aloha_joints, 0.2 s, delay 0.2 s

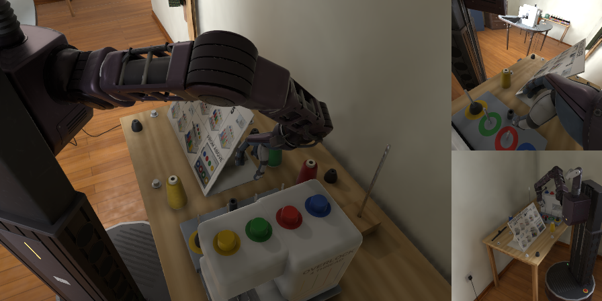R joints 33 120 -85 95 155 -73 -100, 121 -461 202, -39 21 -90, 59 81 -7, 48, tips 13 9 105, 20 69 105, 5 69 106, -8 34 56, -18 33 50. Torso joints 635. Base. Camera -359 -572 769, 66 23 -72, 30 -95 -2
[0.574, 2.100, -1.477, 1.658, 2.711, -1.283, -1.741, 0.59, 0.013, 0.009, 0.105, 0.020, 0.069, 0.105, 0.005, 0.069, 0.106, -0.008, 0.034, 0.056, -0.018, 0.033, 0.050, 0.635, 0.000, 0.000, 0.000]

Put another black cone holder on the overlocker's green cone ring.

[0.688, 2.061, -1.480, 1.535, 2.761, -1.225, -1.488, 0.59, 0.013, 0.009, 0.105, 0.020, 0.069, 0.105, 0.005, 0.069, 0.106, -0.008, 0.034, 0.056, -0.017, 0.033, 0.050, 0.636, 0.000, 0.000, 0.000]
